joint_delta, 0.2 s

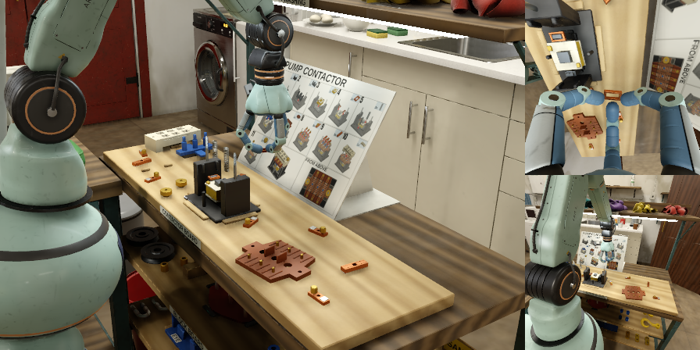R joints 4 16 117 -1 40 31, 408 -30 147, -1 -2 -100, 83 -55 0, 13, tips 0 -21 133, 17 12 133, -2 1 129. Torso joints 283. Base. Camera -238 -1069 589, 48 79 -37, 86 -52 0

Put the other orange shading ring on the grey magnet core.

R496487514504502281487t500504498i497494497m500500500
